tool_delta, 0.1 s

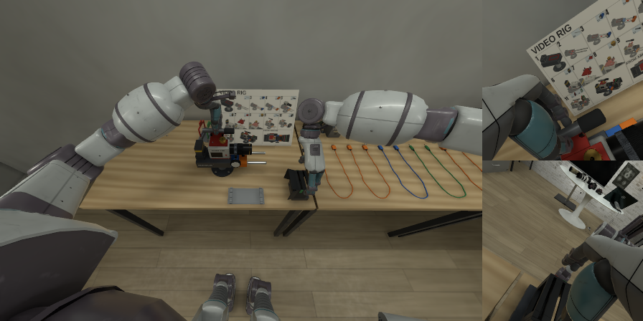R 259 560 332, 0 100 0, 0 0 -100, 119, tips 22 -14 151, 34 130 154, 9 130 154. L -108 488 528, 0 98 -20, 4 -20 -98, 14, tips 22 -38 153, 34 -73 155, 8 -74 154. Base. Head 8 54. Camera 717, 0 81 59, 100 0 0

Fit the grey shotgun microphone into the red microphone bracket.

R500500500t500500500m500500500 L500498509500500500486t501488497i499506498m500505498 B500500500
